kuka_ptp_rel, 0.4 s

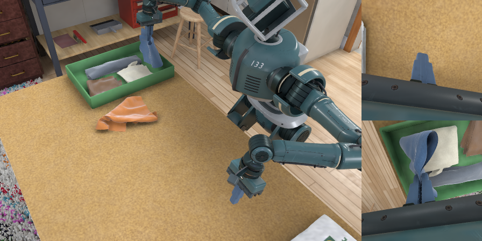R joints 91 107 -66 114 -80 106 -86, 275 -505 191, 11 1 -99, 99 8 11, 3. L joints 121 80 -115 116 -91 80 36, 428 372 119, 27 -1 -96, 0 -100 1, 0. Torso joints 278. Base. Camera 871 787 999, -37 -62 -69, -86 51 1

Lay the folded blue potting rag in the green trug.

R: PTP_REL {A1 -1.74, A2 -1.12, A3 -1.66, A4 -0.68, A5 -0.89, A6 -1.14, A7 0.23}
R: GRIP(1.7)
L: GRIP(3.9)
